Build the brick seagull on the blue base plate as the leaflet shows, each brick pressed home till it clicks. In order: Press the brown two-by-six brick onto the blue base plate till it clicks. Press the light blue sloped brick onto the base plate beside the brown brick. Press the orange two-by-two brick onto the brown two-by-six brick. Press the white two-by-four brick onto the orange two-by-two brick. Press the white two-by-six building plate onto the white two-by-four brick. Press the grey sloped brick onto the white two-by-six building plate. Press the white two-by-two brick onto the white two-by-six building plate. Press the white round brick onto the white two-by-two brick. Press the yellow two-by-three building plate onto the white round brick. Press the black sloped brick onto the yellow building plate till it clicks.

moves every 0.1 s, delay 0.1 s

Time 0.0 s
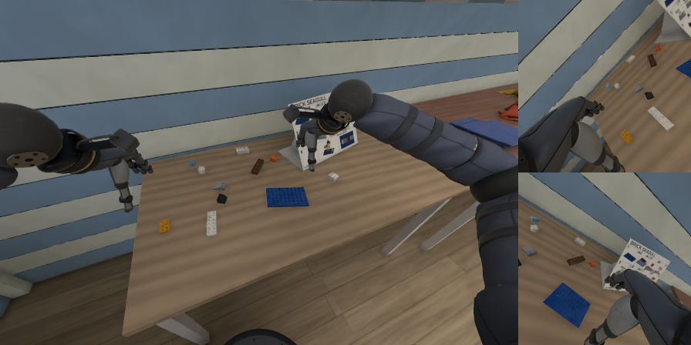C542 R534577356500600500486500599096t515488623i521606624m504606625r487607622l472604602e610554303 L431574318500600500513500401096t515512623i521394624m504394625r487393622l472396602e370558256

hold
B500500496
B502500487
B504500474
R502500501 B505500462
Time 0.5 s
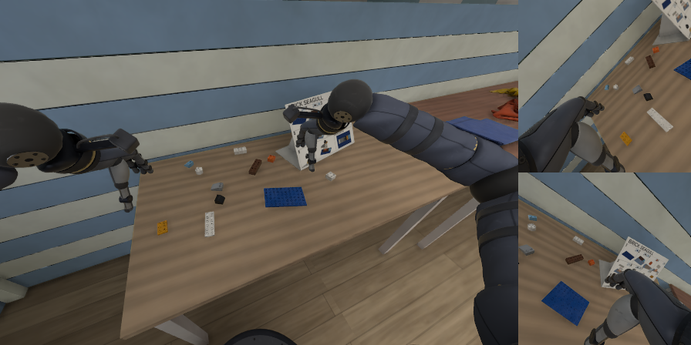C542 R534577356500600500486500599096t515488623i521606624m504606625r487607622l472604602e609554305 L431574318500600500513500401096t515512623i521394624m504394625r487393622l472396602e370558253

L502500502 B506500451
R502500499 B508500441
B509499434
L501500500 B509499429
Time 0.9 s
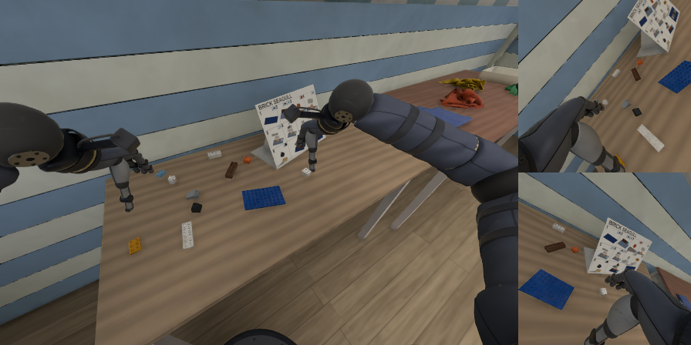C542 R535577356500600500487500599096t515488623i521606624m504606625r487607622l472604602e608554305 L431574319500600500513500401096t515512623i521394624m504394625r487393622l472396602e369558252

B510499426
B510499425
R501500500 B510499426
B509499430
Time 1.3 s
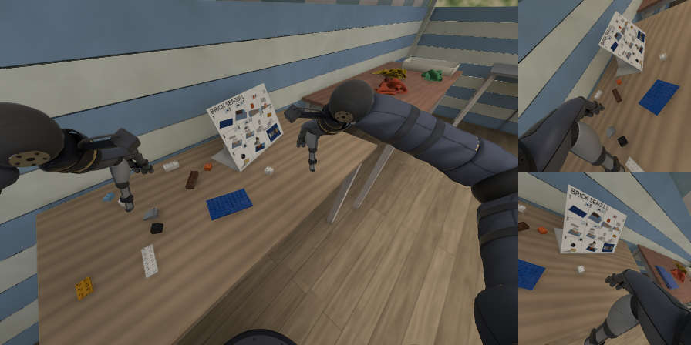C542 R535577356500600500486500599096t515488623i521606624m504606625r487607622l472604602e608554305 L431574319500600500513500401096t515512623i521394624m504394625r487393622l472396602e369558252

B508499436
B507499444
R499499499 B507500453
B505500464
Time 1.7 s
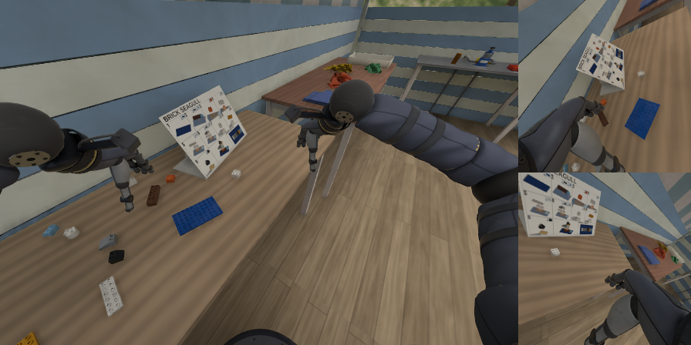C542 R535577356500600500486500599096t515488623i521606624m504606625r487607622l472604602e609554304 L431574319500600500513500401096t515512623i521394624m504394625r487393622l472396602e370558254

R498500500 B503500476
L499500499 B501500488
R498499499 L498500498
hold
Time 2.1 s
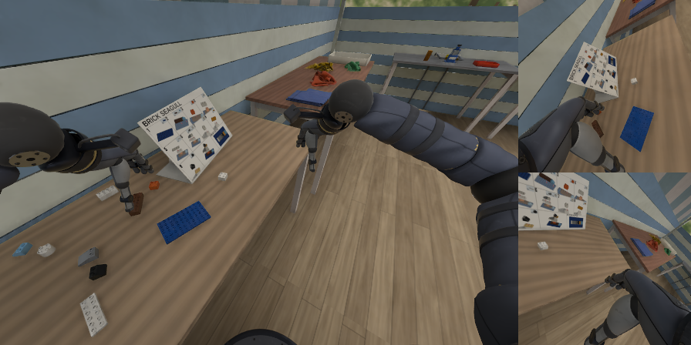C542 R534577356500600500486500599096t515488623i521606624m504606625r487607622l472604602e610554303 L431574318500600500513500401096t515512623i521394624m504394625r487393622l472396602e370558256

hold
hold
hold
hold
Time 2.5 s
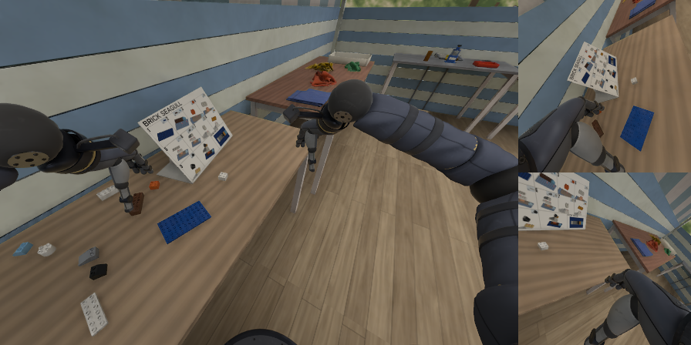C542 R534577356500600500486500599096t515488623i521606624m504606625r487607622l472604602e610554303 L431574318500600500513500401096t515512623i521394624m504394625r487393622l472396602e370558256

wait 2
Li501500500r500513502l500503502
Li502500500m501500500r500546492l502524507
Li502500500m502500500r502561468l506556494
Lr503548450l507560465
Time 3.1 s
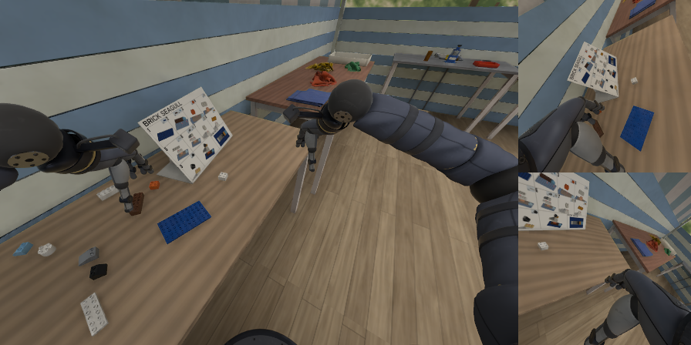C542 R534577356500600500486500599096t515488623i521606624m504606625r487607622l472604602e610554303 L431574318500600500513500401096t515512623i523395624m505394625r488440612l474425609e370558256

Lr502520455l504537454
Lr501504476l501509465
Lr500500492
Lt500499501i501503501m500502500r500500497l501499495
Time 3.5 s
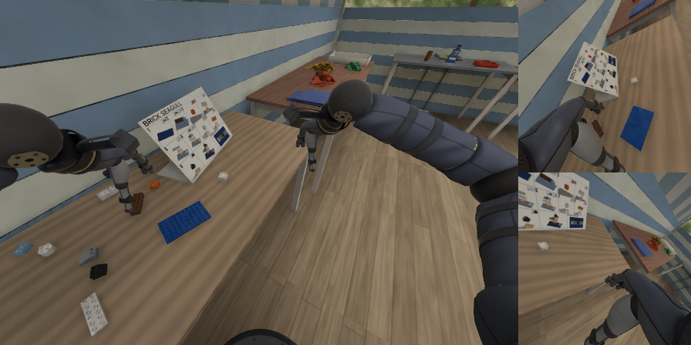C542 R534577356500600500486500599096t515488623i521606624m504606625r487607622l472604602e610554303 L431574318500600500513500401096t515512623i523394624m506394625r490460567l478462561e370558256

L498502501500503500500t500490501i501513501m500510500
L495505504500508500500t500488501i500515501m500512500
L489510507500513500500t500485501i500511500m500512500
L483514511500516500500t500487500i500510500m500512500
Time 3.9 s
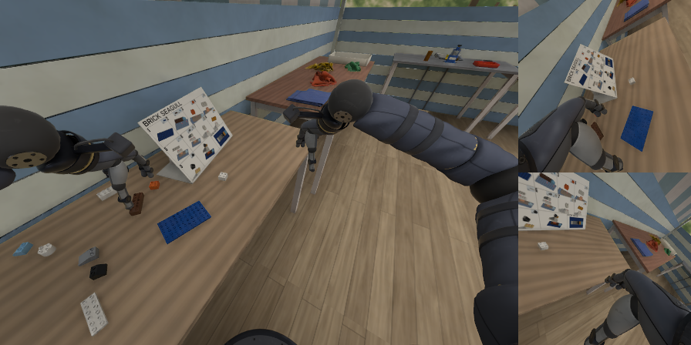C542 R534577356500600500486500599096t515488623i521606624m504606625r487607622l472604602e609554303 L428576320500600499502499400077t515500624i524409626m506406625r490460566l479461560e368559251

L478518514500517500500t500487500i500511500m500512500
L475520517501518500500t500487500i500511500m500512500
L473520519501518500500t500498500i500499500m500501500
L471519519500518500500t500490499i500503499m500504499r500500499l500500499
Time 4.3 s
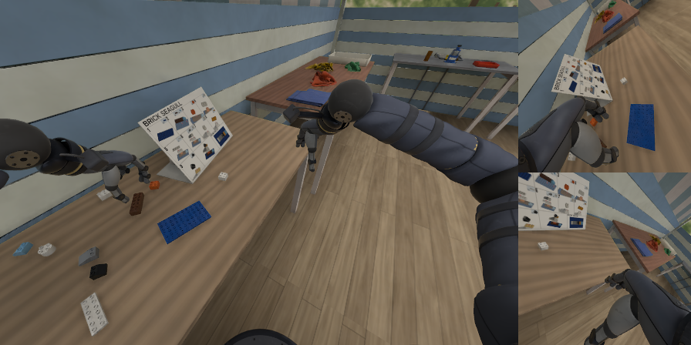C542 R534577356500600500486500599096t515488623i521606624m504606625r487607622l472604602e610554303 L418585327500600500475500403051t515486624i524420626m506419625r490460566l479461560e366561242

L471519519500518500500t500498500i500504500m500505500r500499500l500499500
L471519520501518500500t500497500i500505500m500505500l501500500
L472519520501518500500t500499500i500501500m500501500r500500501l500500501
L472519519500518500500t501486498i499506499m500505499r500500498l500500498
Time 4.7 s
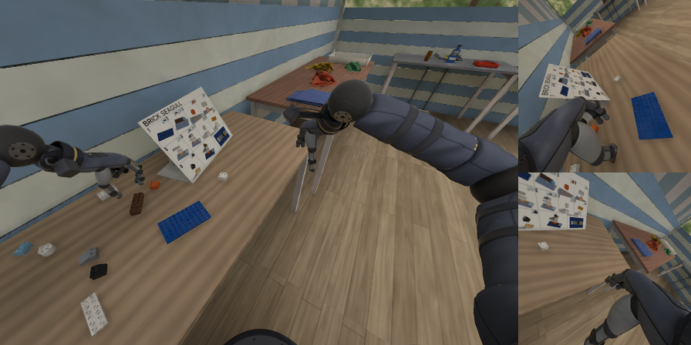C542 R534577356500600500486500599096t515488623i521606624m504606625r487607622l472604602e610554303 L403594337500600500447500415044t515481624i524423625m506422625r490460566l479461560e367563243

L473519519500518500500t500499500i500502500m500501500r500501500l500500499
L472520519501518501500t500504500i500499500l501500500
L473522518501518501500r500500501l500500501
L474523517500517501500l500500501
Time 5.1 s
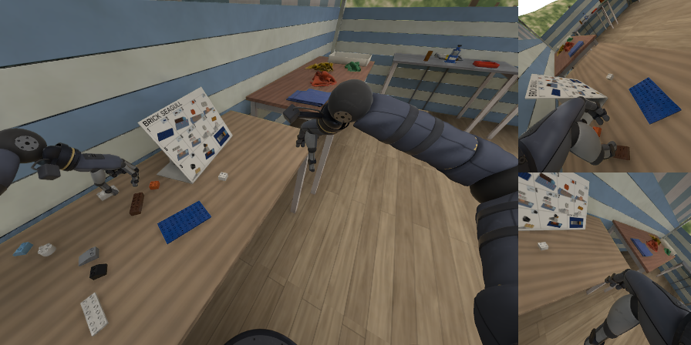C542 R534577356500600500486500599096t515488623i521606624m504606625r487607622l472604602e610554303 L392602344500600500429500430043t515481624i524424625m506424625r490460566l479461559e370568252

L475525517500517501500
L478528516500518501500
L483530511500518500500
L488529507501516500500
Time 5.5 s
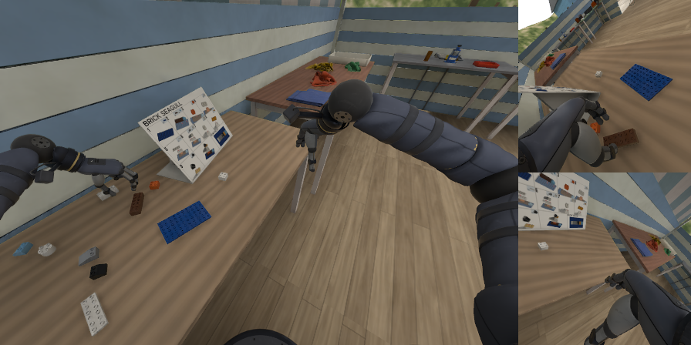C542 R534577356500600500486500599096t515488623i521606624m504606625r487607622l472604602e610554303 L383614350501600500412500452044t515483624i524423625m506424625r490460566l479461560e378572266

L493524504501513501500
L497516502500509501500
L499508500500505501500
hold
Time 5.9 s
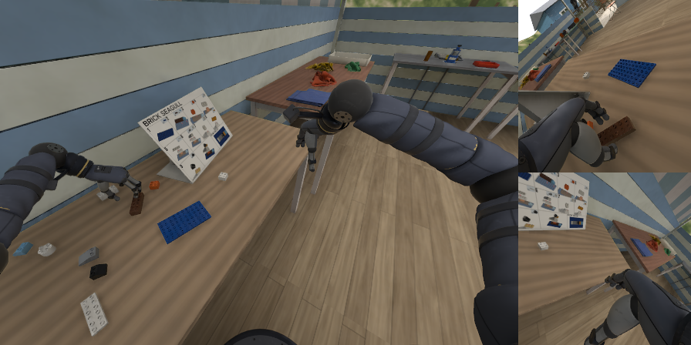C542 R534577356500600500486500599096t515488623i521606624m504606625r487607622l472604602e610554303 L381622351500600500406500465044t515483624i524423625m506424625r490460566l479461560e383573273

hold
hold
L503506503500501500500
L506513505
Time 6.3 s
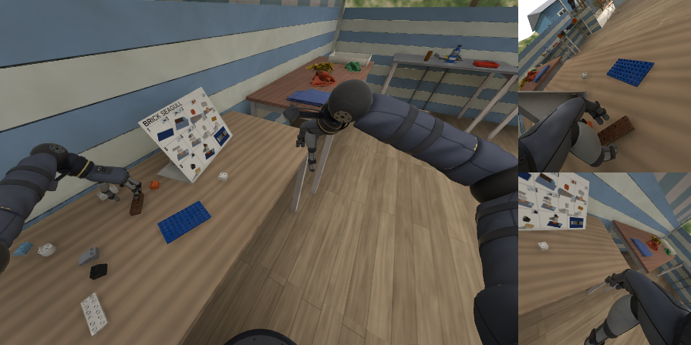C542 R534577356500600500486500599096t515488623i521606624m504606625r487607622l472604602e610554303 L381623352500600500406500466044t515483624i524423625m506424625r490460566l479461560e384573274

L507517506
L505517504500501500500
L504515503500501500500
L502511501t500496500i500504500m500504500
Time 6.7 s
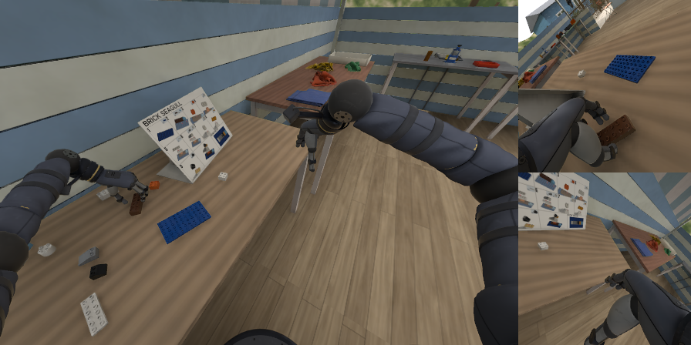C542 R534577356500600500486500599096t515488623i521606624m504606625r487607622l472604602e610554303 L384630353500600500406500467044t515483624i524423625m506424625r490460566l479461560e387575277

L501507500t500495500
L500504500i500504500m500505500
L500502500t500496500i500504500m500505500
Li500504500m501505500
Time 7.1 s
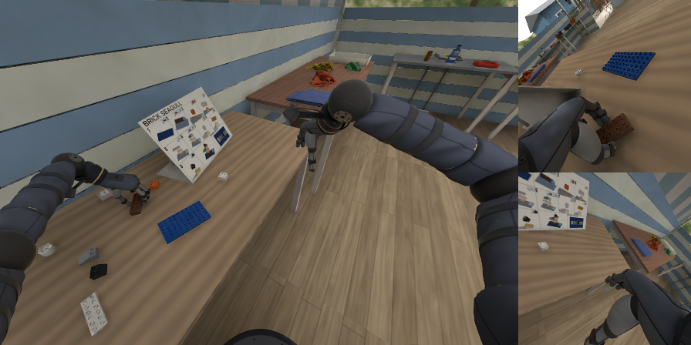C542 R534577356500600500486500599096t515488623i521606624m504606625r487607622l472604602e610554303 L384633354500600500406500467033t516477624i524429625m506430625r490460566l479461560e388576277

Lt500497500i500504500m501505500
Lt499497500i500504500m500505500
Lt499502500i500504500m500499500
Li500505500m500499500
L499500500500499500500t500496500i500501500m500503499
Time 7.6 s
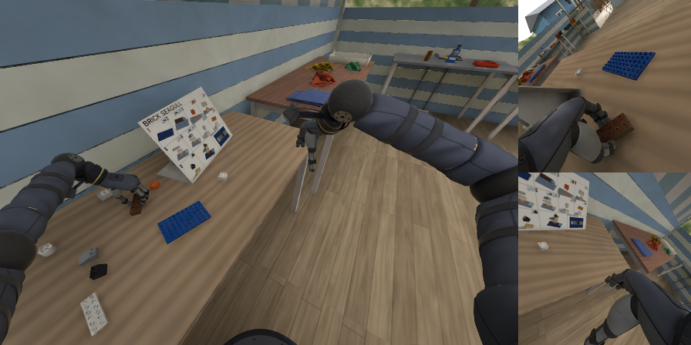C542 R534577356500600500486500599096t515488623i521606624m504606625r487607622l472604602e610554303 L384633354500600500406500467031t515479624i524434625m507432625r490460566l479461560e388576277

L500496500500495500500t501489498i500501499m500506498r500500498l500500498
L500492500500490500500t502484497i499503499m499507498r500500497l501500497e486499484
L502487499500486500500i499505499r500500497
L505484497500483500500t501487497i499506499m500507498r500500497l501499497
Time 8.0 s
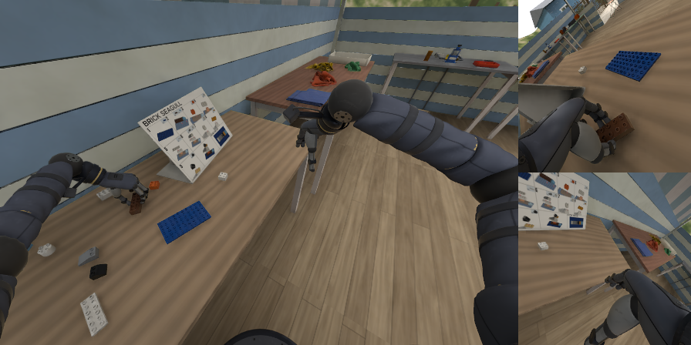C542 R534577356500600500486500599096t515488623i521606624m504606625r487607622l472604602e610554303 L384629353500600500411500454027t516475624i523433625m506433625r490460563l479461557e383576271

L510484496500482500500r500500497
L513486495501482500500r500500497l500500498
L515489494501482500500r500500497l500500498
L516491493500482499500
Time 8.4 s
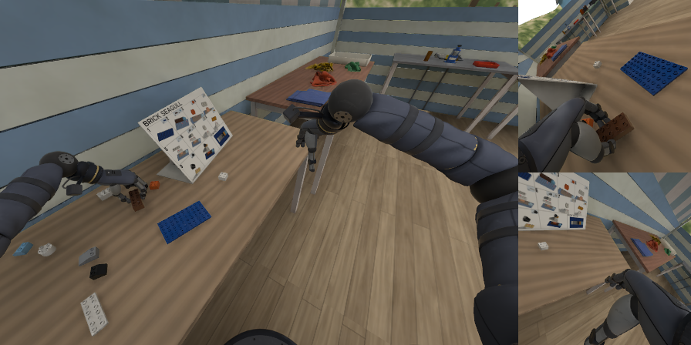C542 R534577356500600500486500599096t515488623i521606624m504606625r487607622l472604602e610554303 L388624352499600500425500434027t516475624i523433626m507433625r490460560l479460555e375576259

L518492493500481499500r500499497l500499498
L518494493500481499500
L518495493500482499500
L518495493500482500500t500488497r500499499l500499499
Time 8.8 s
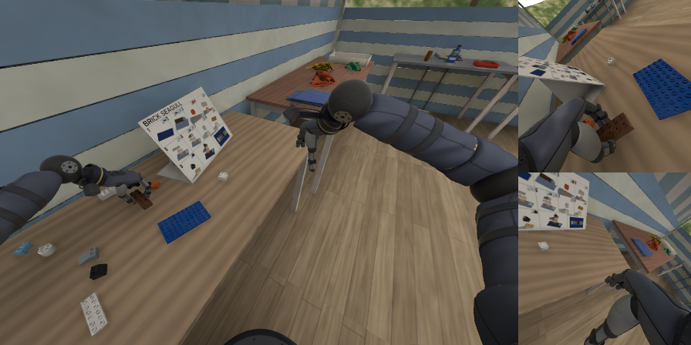C542 R534577356500600500486500599096t515488623i521606624m504606625r487607622l472604602e610554303 L396621349500600500446500416027t516475624i524433626m507433625r490459557l478459552e371574251

L518496493500482500500
L518497493500481499500
L518497493500481499500r499499499l500500499
L518497493500481500500
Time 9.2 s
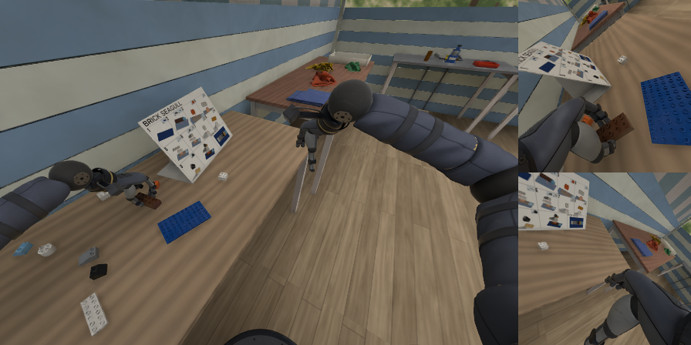C542 R534577356500600500486500599096t515488623i521606624m504606625r487607622l472604602e610554303 L404619346500600500471501404027t515475624i523433626m507433625r490459557l478458551e370573247

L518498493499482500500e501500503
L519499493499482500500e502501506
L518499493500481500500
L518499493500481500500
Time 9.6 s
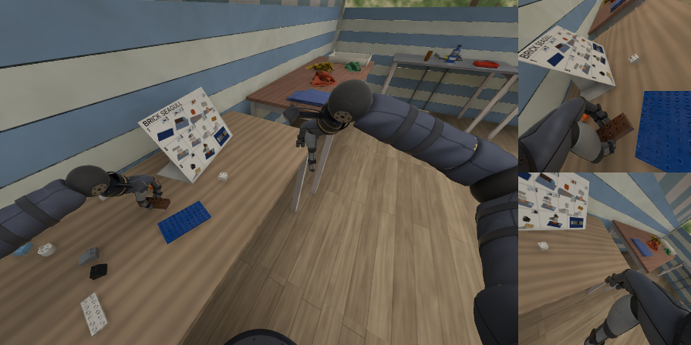C542 R534577356500600500486500599096t515488623i521606624m504606625r487607622l472604602e610554303 L412618343500600500499500400027t515475624i523433626m507433625r490458556l478458551e371574249

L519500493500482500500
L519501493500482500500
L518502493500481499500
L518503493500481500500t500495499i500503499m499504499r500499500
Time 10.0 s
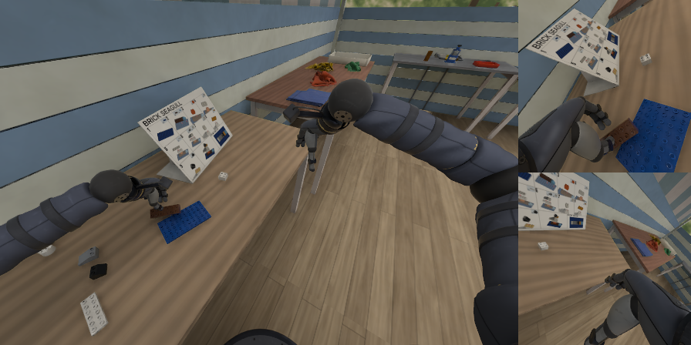C542 R534577356500600500486500599096t515488623i521606624m504606625r487607622l472604602e610554303 L420618340500600500527500404011t516465622i523438624m506439623r490458556l478458551e375578255

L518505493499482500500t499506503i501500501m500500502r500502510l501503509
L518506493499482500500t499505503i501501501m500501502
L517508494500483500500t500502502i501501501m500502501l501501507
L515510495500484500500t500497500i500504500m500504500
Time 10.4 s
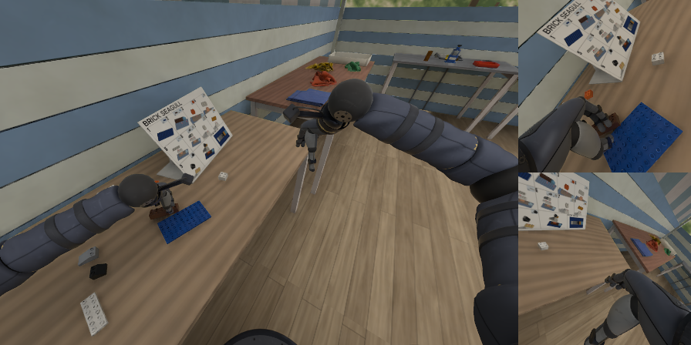C542 R534577356500600500486500599096t515488623i521606624m504606625r487607622l472604602e610554303 L428621337500600500552500415013t515468624i524439625m506441625r490460565l479462559e381585263

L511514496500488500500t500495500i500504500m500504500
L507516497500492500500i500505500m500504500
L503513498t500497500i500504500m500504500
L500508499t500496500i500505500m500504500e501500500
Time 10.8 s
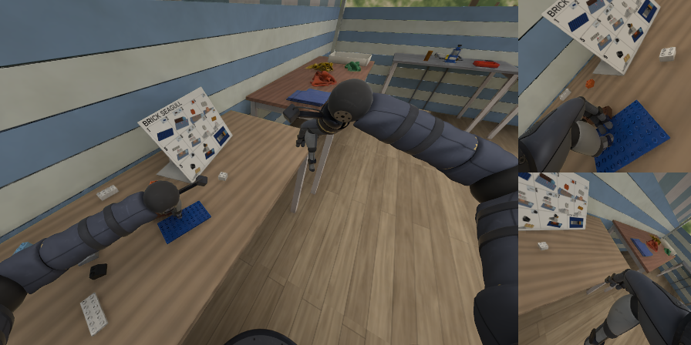C542 R534577356500600500486500599096t515488623i521606624m504606625r487607622l472604602e610554303 L432627336500600500566500425003t515463624i524445625m506447625r490460566l479461560e386589266

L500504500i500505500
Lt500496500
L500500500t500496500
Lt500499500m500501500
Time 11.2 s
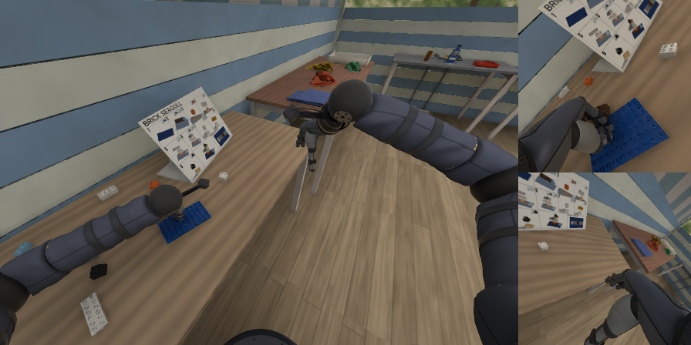C542 R534577356500600500486500599096t515488623i521606624m504606625r487607622l472604602e610554303 L432628336500600500566500424000t515460624i524449626m506449625r490460566l479461560e386589266

L500499500t500497499i499502499m500502499
L499495500500505500500t500503499i500496500m500496500
L497490502500509500500t500514500i501484501m500485501
L489486505500511500500t500521501i501480501m500481500
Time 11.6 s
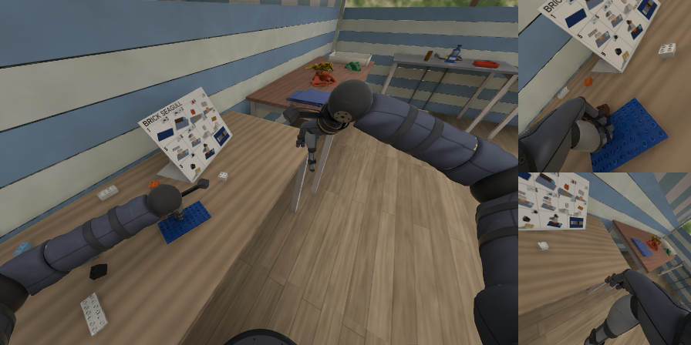C542 R534577356500600500486500599096t515488623i521606624m504606625r487607622l472604602e610554303 L432627336500600500562500421000t515461624i524448625m506447625r490460566l479461560e384588265

L481484509500512500500t500519500i500479500m500480500
L475486512500512500500
L472489514500511500500t500505500i499494499
L471494514500511500500t500502500
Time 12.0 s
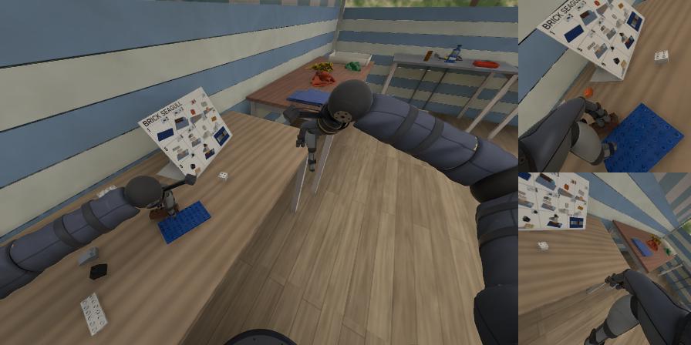C542 R534577356500600500486500599096t515488623i521606624m504606625r487607622l472604602e610554303 L422620341500600500545500411043t515482624i524424626m506424625r490460566l479461560e378581259

L473500513500511500500
L482506508500510500500
L491508504500507500500
L497505501
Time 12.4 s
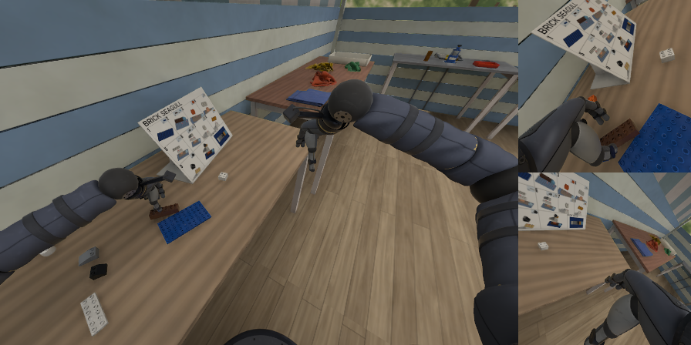C542 R534577356500600500486500599096t515488623i521606624m504606625r487607622l472604602e610554303 L413622345500600499532499405043t515482624i524424625m506424625r490460566l479461560e375579255

L499502500501501500500
hold
hold
L500502502494499498500
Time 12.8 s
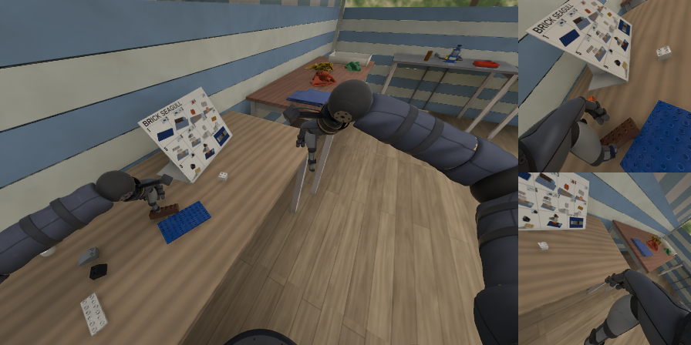C542 R534577356500600500486500599096t515488623i521606624m504606625r487607622l472604602e610554303 L413623345500600500531500405043t515482624i524424625m506424625r490460566l479461560e374579254

L500505505489497496500
L500510506487496496500
L500514504486497496500e510500518
L500514501489498497500
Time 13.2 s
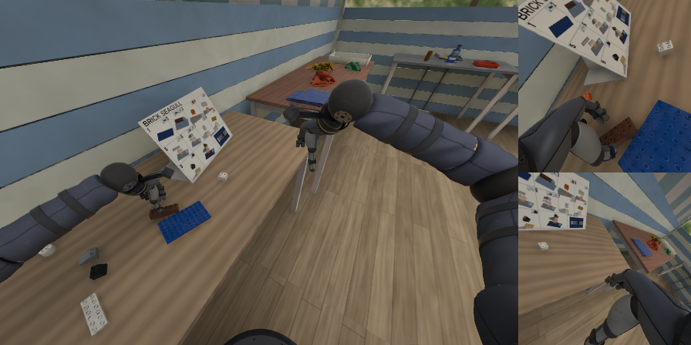C542 R534577356500600500486500599096t515488623i521606624m504606625r487607622l472604602e610554303 L413627346507598482534480408043t515482624i524424625m506424625r490460566l479461560e378579261

L501512499494498498500
L501510498
L501507499499500500500t500496500i500504500m500504500
L500504499t500495500m500505500
